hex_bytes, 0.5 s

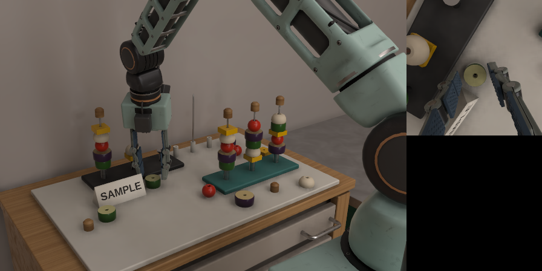R -116 461 937, 1 98 18, 99 0 -11, 44. Base. Camera 517, 0 37 93, 100 0 0

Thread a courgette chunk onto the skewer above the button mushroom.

7DC8048A0800800800AD7800800800
